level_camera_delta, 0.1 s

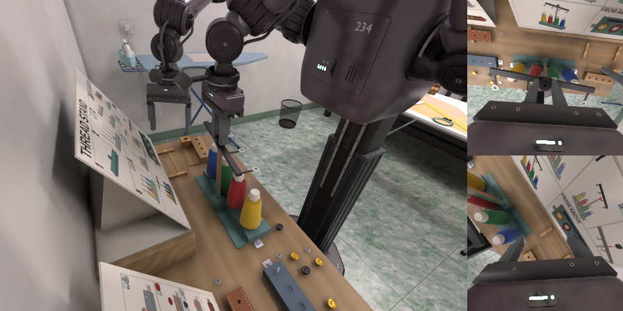R -162 336 575, 0 97 -26, -100 0 1, 89. L -13 284 456, 0 100 0, -50 0 87, 25. Base. Camera 539, 4 60 80, 100 -7 0

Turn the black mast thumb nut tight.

R500500500 L500501500500500500510 B500500500
